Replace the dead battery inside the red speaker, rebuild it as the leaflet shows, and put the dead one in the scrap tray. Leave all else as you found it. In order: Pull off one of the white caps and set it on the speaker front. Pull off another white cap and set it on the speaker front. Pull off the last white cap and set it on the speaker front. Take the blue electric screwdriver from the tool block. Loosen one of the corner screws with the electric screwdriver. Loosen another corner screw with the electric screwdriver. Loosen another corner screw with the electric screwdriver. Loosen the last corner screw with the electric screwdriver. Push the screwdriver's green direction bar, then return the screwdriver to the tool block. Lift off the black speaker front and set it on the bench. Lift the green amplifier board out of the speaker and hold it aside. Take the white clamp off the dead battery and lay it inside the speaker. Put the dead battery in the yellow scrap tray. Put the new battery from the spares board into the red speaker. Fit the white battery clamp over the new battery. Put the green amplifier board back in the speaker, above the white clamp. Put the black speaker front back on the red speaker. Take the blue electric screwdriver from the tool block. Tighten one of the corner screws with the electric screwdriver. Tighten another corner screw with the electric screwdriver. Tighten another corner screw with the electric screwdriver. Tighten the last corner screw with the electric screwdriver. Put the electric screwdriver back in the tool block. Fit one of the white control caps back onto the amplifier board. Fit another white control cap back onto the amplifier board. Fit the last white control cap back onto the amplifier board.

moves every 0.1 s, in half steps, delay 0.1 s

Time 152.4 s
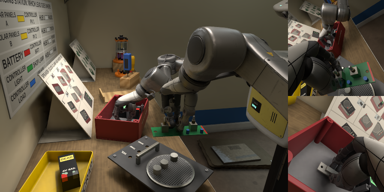C521 R480602442492600501401491512009t517540633i525564634m507566635r489546560e535558525 L521565366500600500539500408009t517462633i526435635m507439634r489454560e574547275

R506424522t500510497i500495499e505452516 Lt495483494
R510442545500502500500t500510497m499493497e519456535 Lt495483494
R512466569500504500500t500509497 Lt495483494
R515486585500506498500t500510497 Lt495483494
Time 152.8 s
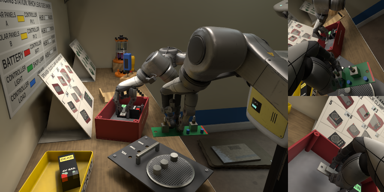C521 R481588448491600501401491513009t517540634i526564635m507566635r489546560e539549532 L522565366500600500539500408009t517462633i526435635m507439634r489454560e574548275

R515498591500506498500t500510497 Lt495483494
R515502585500504500500t500510497 Lt495483494
R511512561t500510497 Lt495483494
R507524534500502500500t500510496 Lt495483494
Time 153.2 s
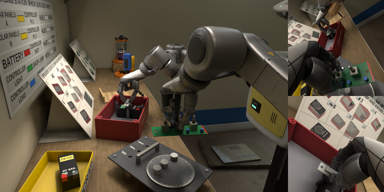C521 R484588466491600501402491517009t517540634i526564635m507565635r489546560e550549545 L522565366500600500539500408009t517462633i526435635m507439634r489454560e574548275

R503522514t500510496 Lt495483494
Rt500510497 Lt495483494
Rt500510497 Lt495483494
Rt500510497 Lt495483494
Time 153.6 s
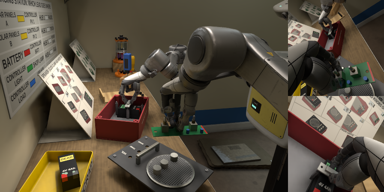C521 R484592469491600501402491518009t517540633i526564635m507565635r489546560e551550546 L521565366500600500539500408009t517462633i526435635m507439634r489454560e574548275

Rt500510497 Lt495483494
Rt500510497 Lt495483494
Rt500510497 Lt495483494
R502498498t500510497 Lt495483494
Rt500510497 Lt495483494
Rt500510497 Lt495483494
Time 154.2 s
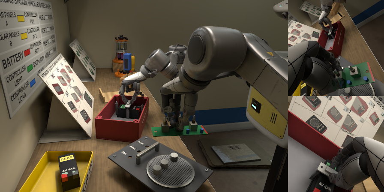C521 R484592469491600501402491518009t517540634i526564635m507565635r489546560e551550546 L522565366500600500539500408009t517462633i526435635m507439634r489454560e574548275

Rt500510496 Lt495483494
Rt500510496 Lt495483494
R504500502500500498500t500510497 Lt495483494
R504500502502502496500t500510497 Lt495483494
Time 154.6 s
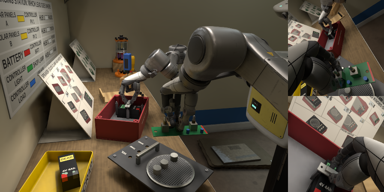C521 R484592469492600501402492518009t517540633i526564635m507565635r489546560e551550546 L522565366500600500539500408009t517462633i526435635m507439634r489454560e574548275

R504502502502502494500t500510497 Lt495483494
R502508500t500510497e494496494 Lt495483494
R502512500t500510497 Lt495483494
R502512502t500510497 Lt495483494
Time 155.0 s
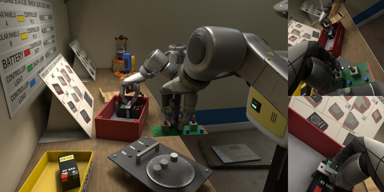C521 R485594469495600502402495518009t517540634i526564635m507565635r489546560e550549545 L522565366500600500539500408009t517462633i526435635m507439634r489454560e574547275

R502510502t500510497 Lt495483494
R502504502t500510496 Lt495483494
Rt500510496 Lt495483494
Rt500510497 Lt495483494
Rt500510497 Lt495483494
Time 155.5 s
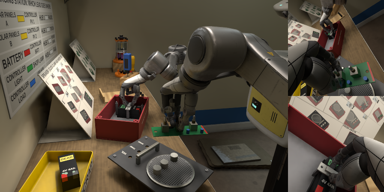C521 R485595469495600502402494518009t517540633i526564635m507565635r489546560e551550545 L522565366500600500539500408009t517462633i526435635m507439634r489454560e574547275

R502502500t500510497 Lt495483494
R502508500t500510497 Lt495483494
R502512500t500510497 Lt495483494
R502518502t500510497 Lt495483494
R502520502t500510497 Lt496483494
R502520502t501510497m500494498 Lt496483494
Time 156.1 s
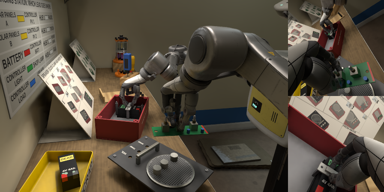C521 R485595469494600501402494518009t517540633i526564635m507565635r489546560e551551545 L522565366499600500539500408009t517462633i526435635m507439634r489454560e574547275

R502516502t501510497i499495499 Lt496483494
R502510502t501510497 Lt496483494
R502504502t501510497 Lt496483494
R504498502t501510497 Lt496483494
R504492502t501510497 Lt496483494
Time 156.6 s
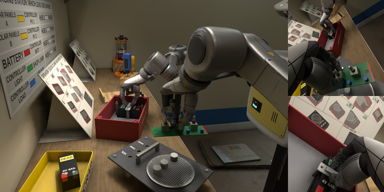C521 R485595469494600502402494518009t517540633i526563635m507565635r489546560e551551545 L522565366500600500539500408009t517462633i526435635m507439634r489454560e574547275

R502490500t501510497 Lt496483494
R502488500t501510497 Lt496483494
Rt501511497i499493498m500493497 Lt496483494
Rt501511497 Lt496483494
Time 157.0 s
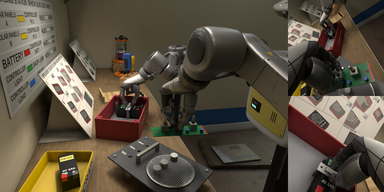C521 R485595469495600502402495518008t517540634i526564636m507564635r489546560e551550545 L521565366500600500539500408009t517462633i526435635m507439634r489454560e574547275

Rt501511496 Lt496483494
Rt501512496i498492497 Lt496483494
Rt501507498i499496499m499497499 Lt496483494
Rt500499500i500501500m500501500 Lt496483494
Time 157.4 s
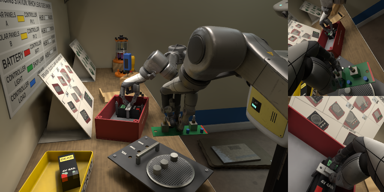C521 R485594469495600502402494518000t518545632i525560634m507561634r489546560e551550545 L522564366500600500539500408009t517462633i526435635m507439634r489454560e574547275

Rt499493502i501505501m500503501 Lt496483494
Rt499493502i501505501m501504501 Lt496483494
Rt499495501i501503501 Lt496483494
Rt499496500i500502500m500502500 Lt496483494
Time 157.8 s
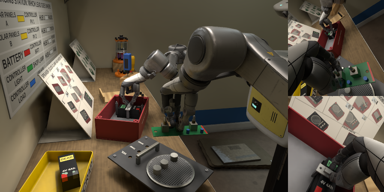C521 R485594469495600502402495518009t517540634i526565635m507565635r489546560e550550545 L522565366500600500539500408009t517462633i526435635m507439634r489454560e574547275

Rt499494500i500505500m500504500 Lt496483494
Rt499494500m500504500r500498504 Lt496483494
Rr500499506 Lt496483494
Rr500499506 Lt496483494
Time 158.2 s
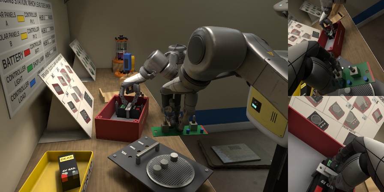C521 R485594469495600502402495518019t516534634i526569635m507569635r489545563e550550545 L522565366500600500539500408009t517462633i526435635m507439634r489454560e574547275

Rr500499506 Lt496483494
Rr500499505 Lt496483494
Rr500499503 L499498510t496483494
Rt500499501 L489498535500502500500t496483494
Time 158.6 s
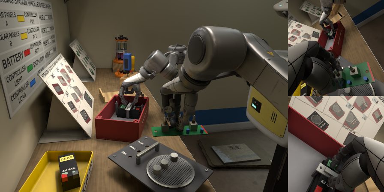C521 R485594469495600502402495518021t516533634i526569635m507569635r489544571e550550545 L521565367500600500539500408009t517462633i526435635m507439634r489454560e574547275

L479500562502504500500t496483494
L472500582502506500500t496483494
R502490502 L469500593500506502500t496483494
R502466502 L467500595500506502500t496483494
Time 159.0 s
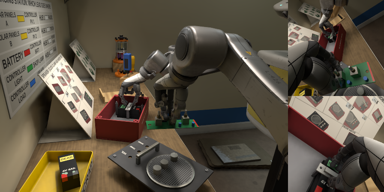C521 R485594469495600502402495518022t515532635i526569635m507569635r489543571e550550545 L516565380500600500536500407009t517462633i526435635m507439634r489454560e558550287

R504438502 L467500595502506502500t496483494
R504414504 L467500595502506502500t496483494
R505406516t500498500i499502500m499502501e511444507 L467500595502506504500t496483494
R511414539500496498500 L468500597502508504500t496483494
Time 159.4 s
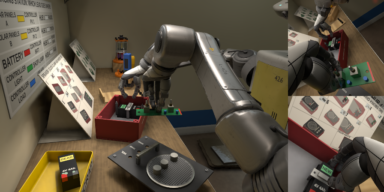C521 R485578471495600502402495518023t515531635i526570635m507570635r489543571e552540546 L508566403500600501531500405009t517462633i526435635m507439634r489454560e543551304

R519430563500492498500 L468500597502508502500t496483494
R523448582498488496500t500497500i500503500m500503500 L468500597502506502500t496483494
R524462594498488496500t500499500i500501500m500502500 L467500595502506504500t496483494
R526466596500488496500t499496500i500504500m500505500 L467500595502506504500t496483494
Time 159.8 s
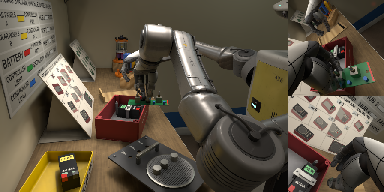C521 R489566488497600500401497511029t515528635i525573635m507573636r489543571e568532557 L500566424500600501525501403009t517462633i526435635m507439634r489454560e533550323

R526466594500488496500t500499500i500501500m500501500 L467500593504506502500t496483494
R525466592500488498500t499496500i500504500m500504500 L467500593504506502500t496483494
R523468586500490498500t500499500i500501500m500501500 L467500593502506502500t496483494
R520472571500492498500t499496500i500504500m500504500 L467500593502506504500t496483494
